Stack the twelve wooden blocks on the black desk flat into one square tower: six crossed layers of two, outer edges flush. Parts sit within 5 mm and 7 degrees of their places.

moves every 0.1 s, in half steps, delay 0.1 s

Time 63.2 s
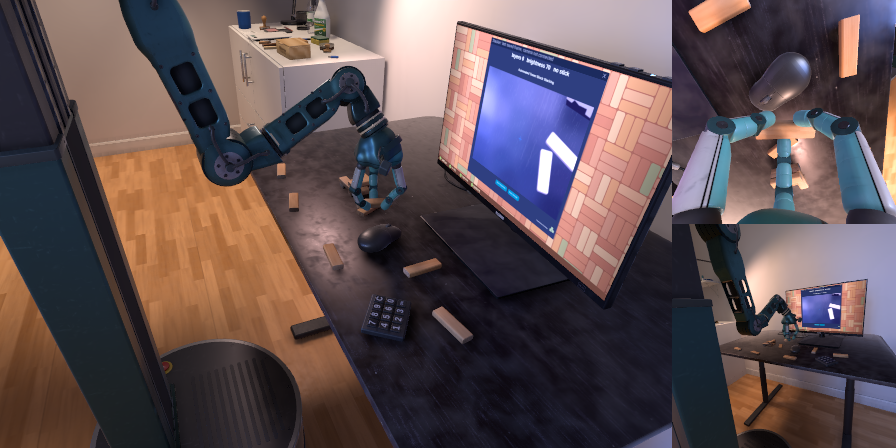C534 R520615449500600499411501545029t500479651i519511651m478513652e448583431

R487500609502480500500i497502499m509494496
R485500609502480500500i497502500m509494496
R485500607502480502500i497502500m509494496
R487500607502480502500i497502500m509494496
R487504607500478500500t499501500i497502500m509494496
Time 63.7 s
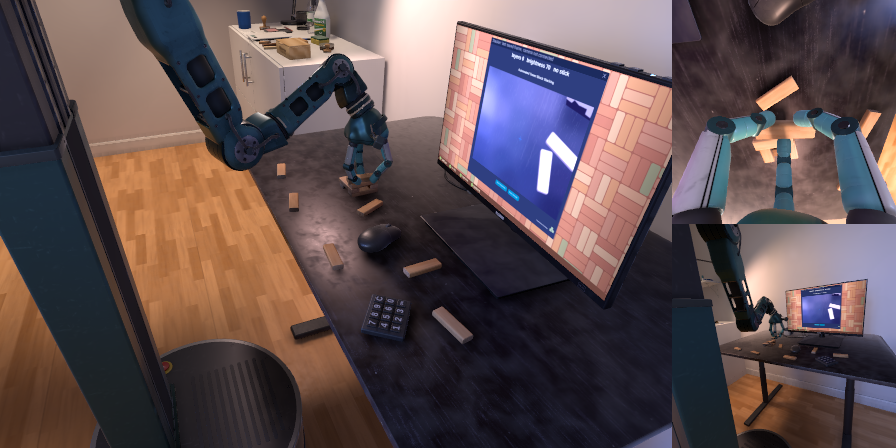C534 R516616479500600500404500527029t500479651i519511651m478513652e451580442

R487508607500478500500i496502499
R488514593502482500500i496502499
R490524569502486500500i497502499m509494496
R495522540502490500500i497502500m509494496
Ri497502500m509494496
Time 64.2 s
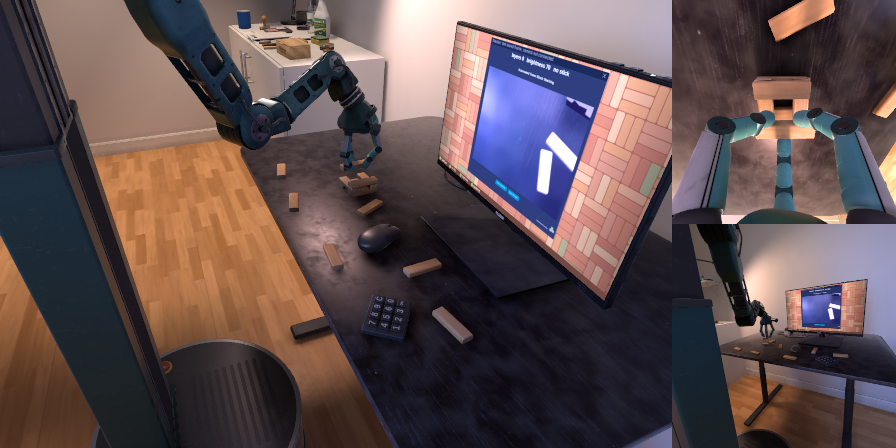C534 R513620503500600499401500510029t500479652i519511651m478513652e454575454

R500502502i497502500m509494496
R500500498i497502499m509494496
Ri497502499m509494496
R500508500i497502499m509494496
R500524500i497502500m509494496
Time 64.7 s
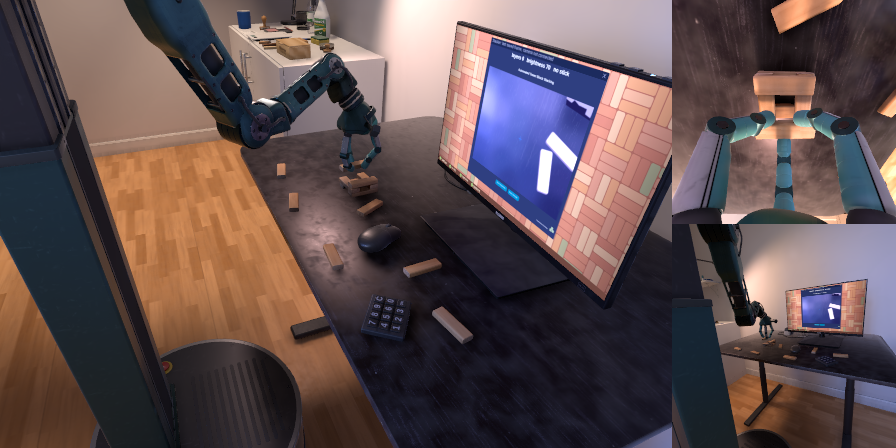C534 R513621504500600500400500510029t500479652i519511651m478513652e454575455

R500532498i497502500m509494496
R502526498i497502500m509494496
R500516500i497502499m509494496
R500506500i497502499m509494496
Ri497502499m509494496
